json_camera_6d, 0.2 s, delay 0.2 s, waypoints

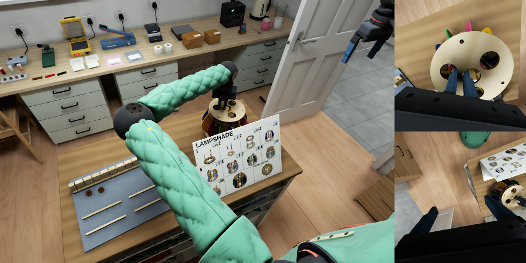R 587 -272 829, -3 65 76, -95 21 -23, 110. L 124 -122 1138, -3 65 76, 99 10 -5, 14. Base. Camera 970, 3 -65 -76
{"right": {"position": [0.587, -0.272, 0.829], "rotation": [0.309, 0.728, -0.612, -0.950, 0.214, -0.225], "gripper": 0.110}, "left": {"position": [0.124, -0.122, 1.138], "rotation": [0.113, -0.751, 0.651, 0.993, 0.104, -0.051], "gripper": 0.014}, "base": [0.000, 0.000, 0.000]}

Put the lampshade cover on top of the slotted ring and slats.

{"right": {"position": [0.587, -0.272, 0.829], "rotation": [0.309, 0.729, -0.611, -0.951, 0.215, -0.225], "gripper": 0.110}, "left": {"position": [0.123, -0.114, 1.147], "rotation": [0.105, -0.756, 0.646, 0.994, 0.105, -0.038], "gripper": 0.006}, "base": [0.000, 0.000, 0.000]}
